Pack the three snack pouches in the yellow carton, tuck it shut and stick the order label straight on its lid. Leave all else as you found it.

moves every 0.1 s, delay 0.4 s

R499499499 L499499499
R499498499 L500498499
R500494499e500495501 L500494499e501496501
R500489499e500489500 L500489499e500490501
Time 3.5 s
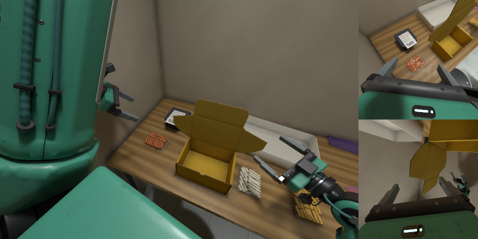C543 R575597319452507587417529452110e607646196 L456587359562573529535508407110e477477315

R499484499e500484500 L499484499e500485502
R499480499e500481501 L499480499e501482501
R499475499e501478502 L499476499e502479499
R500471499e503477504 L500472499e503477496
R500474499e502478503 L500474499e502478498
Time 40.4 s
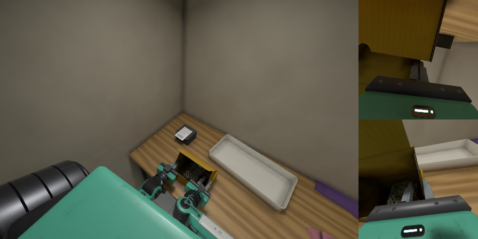C543 R538679327560539570576502435026e577652232 L500681356559518579420502560002e414650240

R493482475498493498500
R510481480496487497500 L501499499
R527476487492479495500e560485490
R536470492488474493528e575473494
R537466499485471492500e576463501
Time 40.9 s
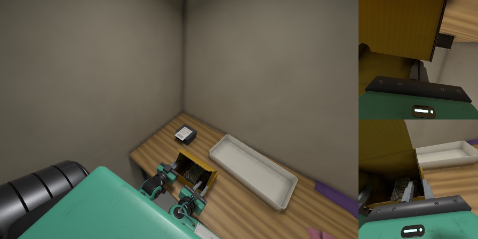C543 R531673317559539571577501436025e576653229 L500681356560518578420502560002e414650241

R533465505483471491500e569457508
R526466511482474490500e556455517
R519468516482477490500e542455525
R512471520482479491500e530457532
R506474522481480491500e520458539
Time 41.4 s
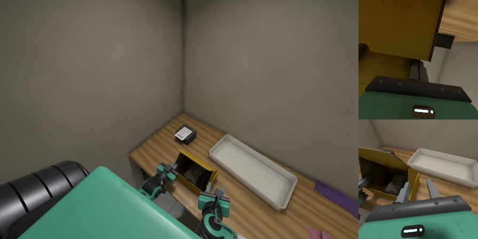C543 R543661313534548581594485470046e605644225 L500681356559518578420502560002e414650241

R500476525479481491500
R493477526477482491500
R482480527475482492500
R472482527473483493500
R461487524472484495500
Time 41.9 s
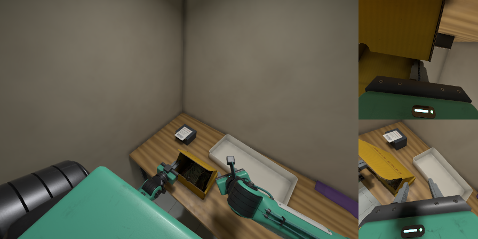C543 R553644323510572568591466523053e625621239 L500680356559518578420502560002e414650241

R454491518472485496500
R451496511476487498500
R454499505480490500500
R465502501486494500500
R478502499492496500500
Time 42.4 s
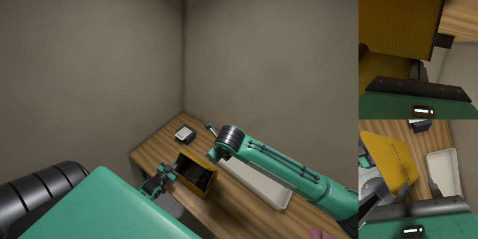C543 R540636337504595530573476564053e615602268 L500681356559518578420502560002e414650240

R490501498496498501500
R498500498499500501500
R501499498
hold
hold
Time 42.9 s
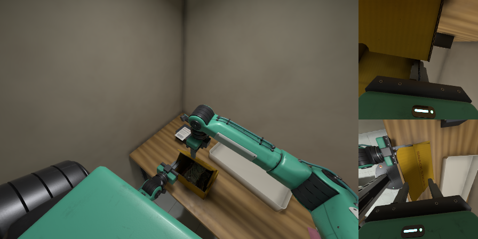C543 R522636340503600503563495577053e594597284 L500681356559518579420502560002e414650240

hold
hold
hold
hold
hold
hold
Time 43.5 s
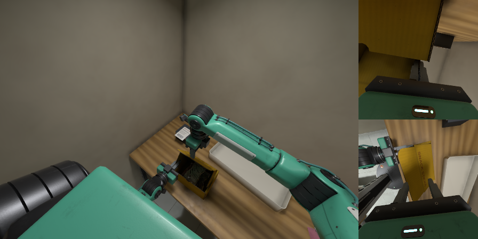C543 R522636340503600503564496577053e593598285 L500681356559518579420502560002e414650240

R504508499500498500500
R508518498500497500500
R506526496
R501528494500499500500
R497528492 L500498499
R494523491e499509496
R495522492
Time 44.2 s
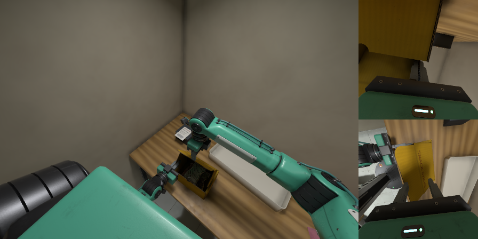C543 R523641339502600503562497579054e594599283 L500681356559518579420501560002e414650240

R498522496
R503521502
R507520507
R509520509
R510522510
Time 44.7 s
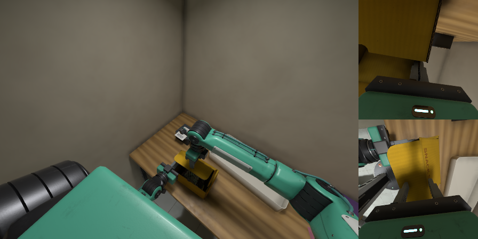C543 R521653336502600502561497579054e594605281 L500681356559518579420501560002e414650240

R509522509
R508518507
R505511503
R502505500 L500497498500501498510
hold
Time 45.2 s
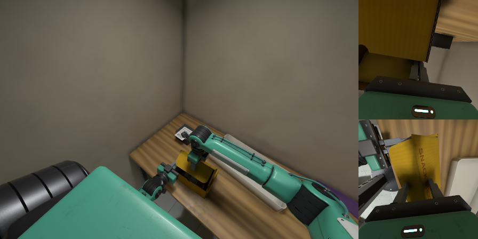C543 R524663340502600502561497579054e593608279 L500681356558518579419501559003e416650239

hold
L501500499
L500500498
L495498491
R501501499501500499500 L489496483
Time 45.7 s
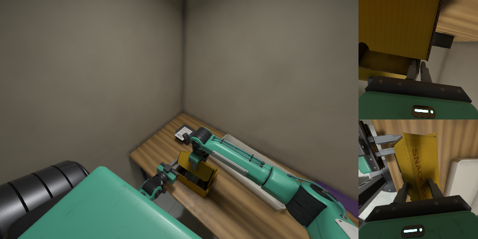C543 R526666342502600502561497579054e592609279 L500680356559517579420502560013e414650240

R499504496505500497500 L482494475501500501500
R497508494509500494497 L477493472
R495511492512500491500 L475492479504501504500
R495512492513501490490 L476492491507501507500
R495513492513501489500 L479493505510503511500
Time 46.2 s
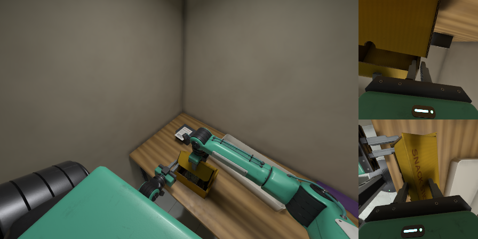C543 R526667342503600503561495579054e592609279 L497679351560517578420502560013e412648237

R495514493513500490507 L484495516512506515500
R496515494513500490500 L491496530516510521500
R496514495513500491500 L497497541520514527533
R497512495509500493500 L502499549521515530500
R497509495504500497500 L507501551520515530500
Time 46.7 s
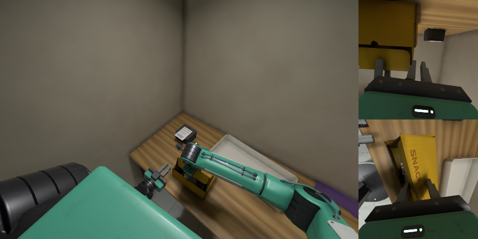C543 R523673339520595525558468575045e591612278 L485676347560516578423485562013e400640232

R496505493497500502500e499500500 L511502550519515529500
R495503491492500507504 L513504550519514529500
R494503490490500508500 L513507550519512529500
R494506490492500506513 L513508549519510529500
R495510492498500502500 L511509544517508528500
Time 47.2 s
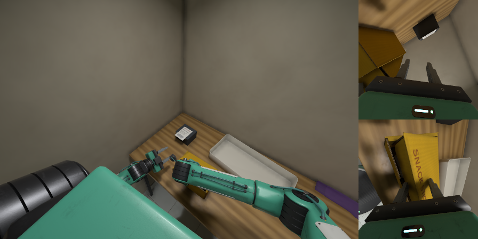C543 R522679336530587538553451569055e587615277 L486676370570523568460433563046e387637264

R497513494504500497513 L509509538515505526500
R498515496507500494500 L506508528511502520500
R499515498508500494500 L504505517507501513500
R500515498509500494500 L502502506503500506500
R500516499508500494500
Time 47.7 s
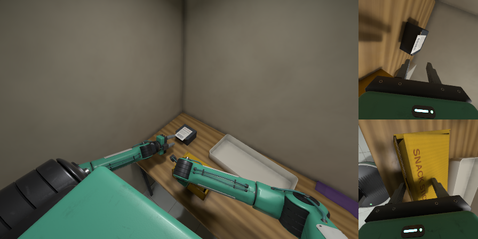C543 R519683332523593530557462573081e587616275 L491680396567537564513409539046e388629301

R501515500507500494500 L501500498
R501512500506500495500
hold
R501502499501500500500
hold
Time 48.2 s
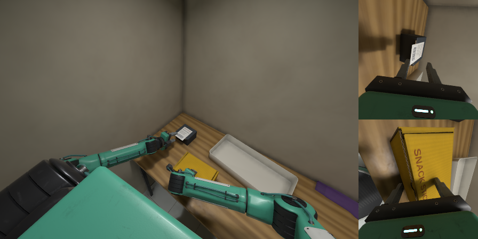C543 R518691332534584543551445566085e582620274 L493683403561542567528409531046e392627310

hold
R498492494 L502506501500499500500
R494482489 L505513504
R489469485e502491506 L509515509500499500500
R488461482500499500500e502488508 L512512512
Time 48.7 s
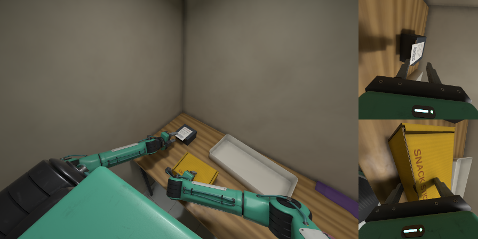C543 R519693332537580547549440563086e580622274 L493683403561542567528409531046e393627310

R493459483500494501500e512485507 L512508512
R501464488500489503500 L510503510
R509474495500488503500 L509500508
R515483501501487502500 L508499506500499501460
R524489508502483502500 L505499503500499500460
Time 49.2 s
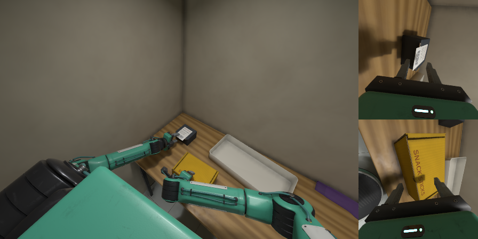C543 R514680325535581547549441564085e581619276 L497690407560542568527409532046e399631311

R535492514503479501460 L501499501500500500461
R544495520504475499460
R547498523505474498460e554463483
R545501523506475497460e545466483
R539503522506477496460e534472485 L500497499
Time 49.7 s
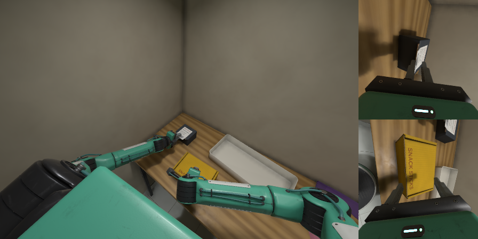C543 R522670326518581555533442574084e597610275 L500690411560542568527409532006e404632315

R528504517505483496500e522480490 L498488497
R518503511503489497500e512488494 L497478495
R508501505 L496470491501500500500
R502500500500498500500 L497465488
R500499498 L499464482503499500500
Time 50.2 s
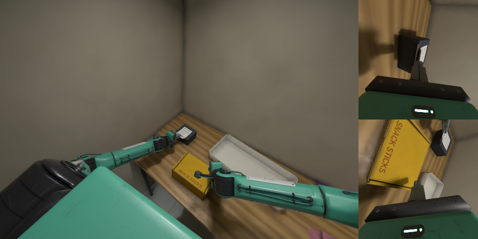C543 R543670338495575566497434575000e621594267 L500690411560543568528409532000e403632315

L502467477504499500500
L505475473504499500500
L507481472503498500500e497511481
L510486463502498499500
L513487452502498498500
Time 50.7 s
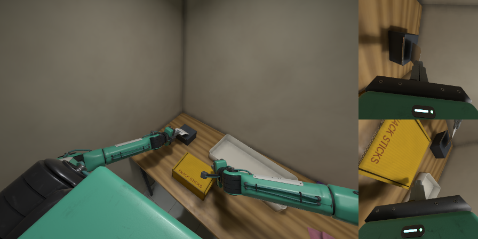C543 R546671340492575566490433574000e625591265 L499674406559541570528409530000e395625315

L515488446501498498500
L517490444500498498500
L518492444500498497500
L518494444500498497500
L517496443
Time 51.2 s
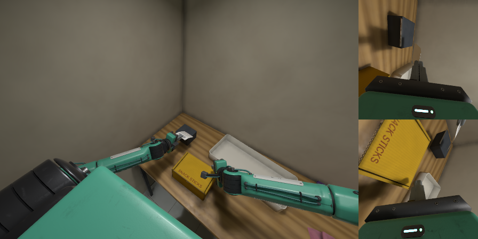C543 R546671340492575566490433574000e625591265 L504666386557537573526407527000e392631303

L516497443500499498500
L515499447
L513500452501500499500
L510501464
L506501476501501500500
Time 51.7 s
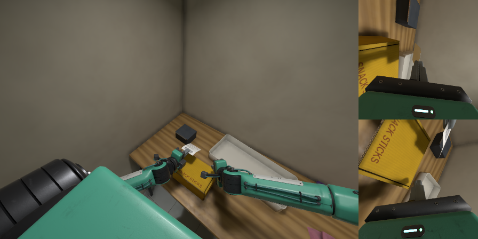C543 R546671340492575566490433574000e625591266 L513663358556536574522407528000e395641283

L503501488
hold
hold
hold
hold
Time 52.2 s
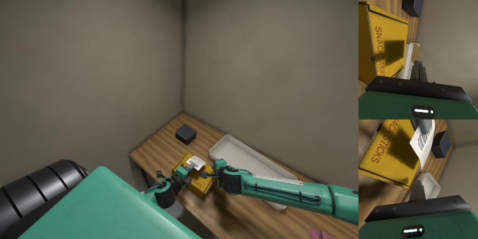C543 R546671341492574566490433574000e624591266 L518663339557534575521406527000e400646266

hold
R494502502 L499507498
R487505506 L499515497
R480508511501501500500 L499522497
R476509515 L499524497
R474510517 L499524497
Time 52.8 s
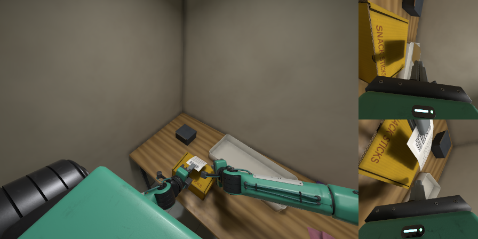C543 R546671341492574566490433574000e624591266 L518664339557534575521406527000e400646265

R476510516e474508517 L498521496
R480509513 L498519495
R485509510 L497517495
R490509506 L497514495
R494509503 L498512495
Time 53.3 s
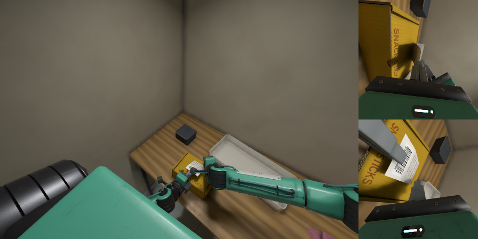C543 R535676348492574567491433574000e615596272 L517675337557534575521406527000e402647258

R498510501
R499511500 L500502499
R500510499
R500508499
R501506499
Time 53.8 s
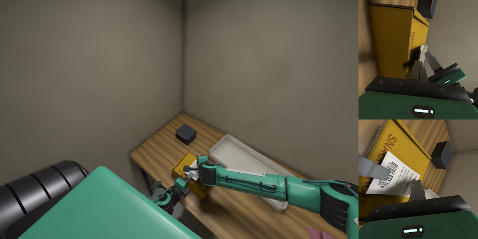C543 R529681353492574567491433573000e606600277 L516683335557534574521406527000e404647252

hold
hold
hold
hold
hold
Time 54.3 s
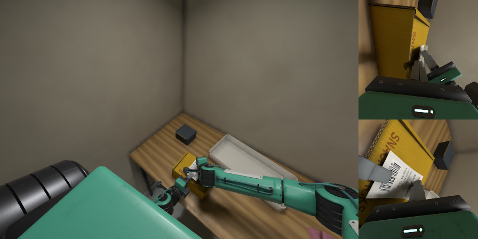C543 R529685354492573567491432573000e605603276 L516684336557534575521406527000e404648252

L500499500
hold
hold
L498498498500500500513
L495497494
L489497486
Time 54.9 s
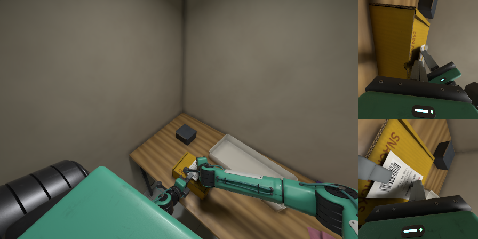C543 R529685354492573567491432573000e605603276 L516684336557534574521406527000e404648253

L484497480
L480495479e483485479
R501503499 L477490481501500500540e479482481
R500498497 L473482487501500500540e474479488
R498492494 L470476492500500500527
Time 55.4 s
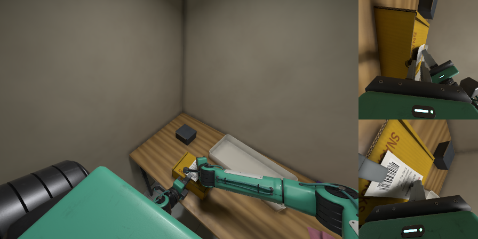C543 R529685353492573567491432573000e605603276 L513683332557534574521406527013e402646250

R491491487 L470472499
R485494480 L472472505
R486504481 L479477506
R491510488e493508500 L486484505
R497510494 L493492502
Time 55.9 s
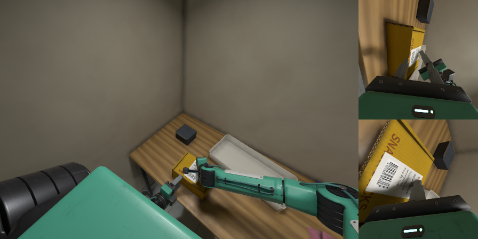C543 R528683352492574567491433573000e605603276 L499675325557535574521406527061e390636242

hold
R500498497 L501499499
R498492494
R491491486
R486494480
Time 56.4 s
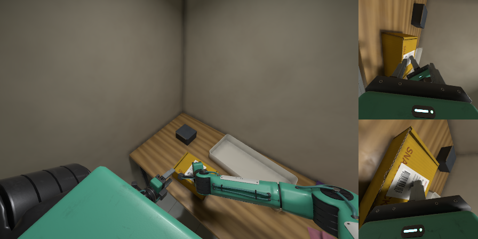C543 R523685346492574567491432573000e604605275 L491666328557534574521406527060e379628246

R487504481
R492511488
R497510494
hold
R500495499
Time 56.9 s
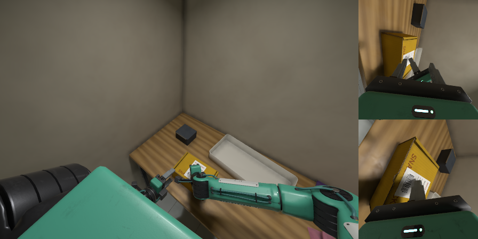C543 R519683340492574567491433573000e603606275 L491666328557534574521406527060e379628246

R501486498e503489505
R504475495
R509470490500500500540
R516470483500500500540 L500499498
R523472477500500500540
